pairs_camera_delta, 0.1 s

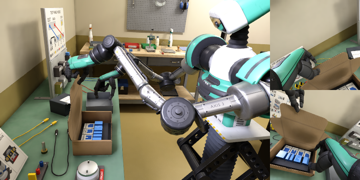R -150 31 946, -14 99 7, -99 -14 0, 30, tips 15 15 124, 15 78 125, 7 43 74, -10 40 66, -22 39 59. L -239 -38 782, -33 79 51, 94 26 21, 11, tips 15 -28 124, 15 -65 126, 6 -44 74, -10 -40 66, -21 -39 60. Base. Camera 570, 6 -92 -38

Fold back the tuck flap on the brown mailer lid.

R: position x=+0 y=+0 z=+0 thumb thumb_x=+0 thumb_y=-1 thumb_z=+1 index index_x=+0 index_y=+0 index_z=+0 middle middle_x=+0 middle_y=+0 middle_z=-1 ring ring_x=+0 ring_y=+0 ring_z=+0 little little_x=+0 little_y=+0 little_z=+0 | L: position x=-5 y=+12 z=+8 rotation rx=+0.1 ry=+0.0 rz=+0.2 grip=+1 thumb thumb_x=+0 thumb_y=+0 thumb_z=+0 index index_x=+0 index_y=+0 index_z=+0 middle middle_x=+0 middle_y=+0 middle_z=-1 ring ring_x=+0 ring_y=+0 ring_z=-1 little little_x=+0 little_y=+0 little_z=+0 | base forward=+0 left=+0 turn_left=+0.0
